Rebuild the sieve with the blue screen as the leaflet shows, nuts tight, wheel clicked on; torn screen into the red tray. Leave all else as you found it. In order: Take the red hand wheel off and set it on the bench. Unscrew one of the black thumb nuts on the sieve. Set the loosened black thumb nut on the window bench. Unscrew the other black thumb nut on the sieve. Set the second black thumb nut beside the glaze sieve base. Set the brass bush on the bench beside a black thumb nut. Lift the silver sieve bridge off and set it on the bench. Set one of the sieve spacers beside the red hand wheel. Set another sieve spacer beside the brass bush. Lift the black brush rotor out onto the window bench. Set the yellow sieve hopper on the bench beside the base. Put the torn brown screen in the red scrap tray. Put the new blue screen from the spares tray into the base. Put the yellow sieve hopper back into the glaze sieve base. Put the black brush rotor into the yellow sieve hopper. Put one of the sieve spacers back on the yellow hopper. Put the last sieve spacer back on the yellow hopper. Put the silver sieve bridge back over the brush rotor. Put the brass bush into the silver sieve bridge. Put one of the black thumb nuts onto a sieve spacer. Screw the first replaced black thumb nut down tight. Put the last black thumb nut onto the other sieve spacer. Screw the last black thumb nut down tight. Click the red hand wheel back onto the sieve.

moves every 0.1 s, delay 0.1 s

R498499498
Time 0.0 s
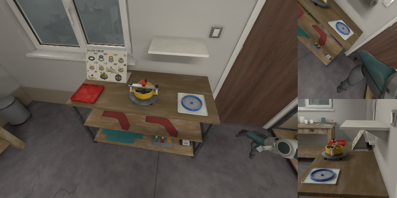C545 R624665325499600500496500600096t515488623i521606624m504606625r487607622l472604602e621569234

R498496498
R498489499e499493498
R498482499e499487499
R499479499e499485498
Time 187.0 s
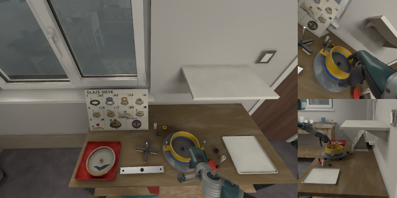C545 R549673314500596528502472596062t515496625i518600625m505545589r490540566l478540559e611600233

Rm501499494
hold
R497497500t500507501i499491502
R488485504498499500500t500513501i500486502
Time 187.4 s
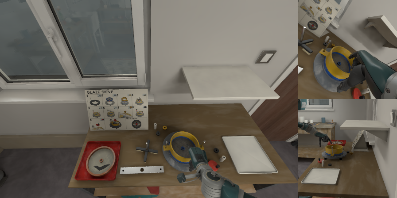C545 R549673314500596528502472596071t515488623i515605624m506544574r490540566l478540559e611600233

R477474509496499500500t500514500i500483496
R463478515495499499500t500512495i500488492e487519523
R454491518495499499500t500512488i500489485
R449500520495498500500t501512484i501490487
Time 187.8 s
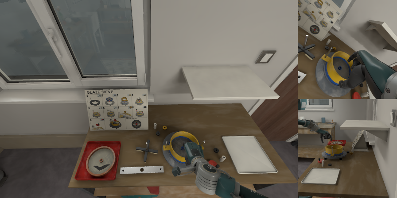C545 R539666318500597523501477597044t515506622i515585619m507544574r490540566l478540559e605607241

R449502520495499500500t501510487i502490491
R449501519496499500500t501511493i501490497
R449501519496499500500t500506498i500498498e458529531
R450501519496499500500t501515496i502488495m500500498r500500498l501500499
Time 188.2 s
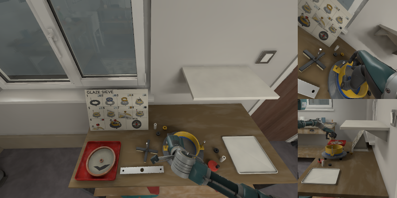C545 R522666325500599517500483599026t516518607i517573608m507544574r490540566l478540559e593620249

R451502519496499500500t500502500i500497500m499500500r500500501l500499501
R452507518495499500500i500498501m500500501r500500501
R457514516495498500500t500497501
R472517510t501507498i502492497m500500499r500500499l500500499
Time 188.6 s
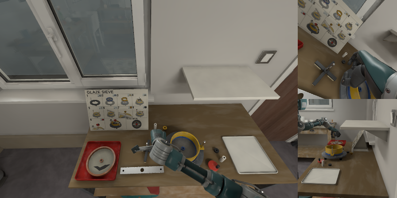C545 R502668333500599511498489599016t516525606i517567607m506544574r490540566l478539560e575628261

R488516504498499500500t501501499i500501500m500499500r499500500l501500500
R498510500
R500505499t500497501i499505502m500500501r500500501e501499502
Re502499502
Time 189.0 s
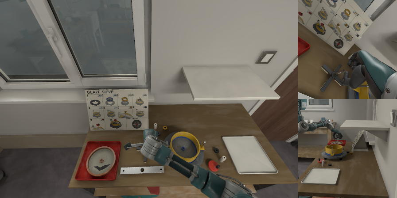C545 R495674336500600506496494600014t517527606i518567607m506543574r490540566l479539560e568631264

hold
hold
hold
R499511498t500503500i500497500
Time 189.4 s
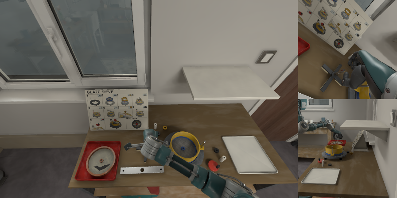C545 R495674336500600507496493600016t517526606i517569608m506544574r490540566l479539560e568630264

R498522498t500505500i500495500
R498525498i500495500
R498518499i500495500
R499511499i500495500
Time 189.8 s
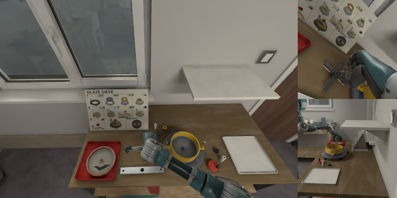C545 R495682335500600506496494600009t517530606i518564608m506543574r490540566l479539560e567631263

R499506499t500501500i500495500
R499502499t501502500i501495500
R499501499t501503500i501495500
Rt500504500i501495500
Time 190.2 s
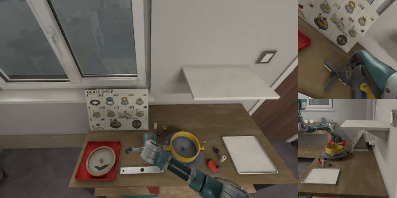C545 R495684335500600507496493600004t518532606i518558608m506544574r490540566l479539560e566632262

Rt500504500i501495500
Rt500499499i500499499
Rt500502498i500497497m500500499r500500499l500501499
Rt501505496i501494495m500500497r500500497l500500497
Rt501508496i502492495l501500497
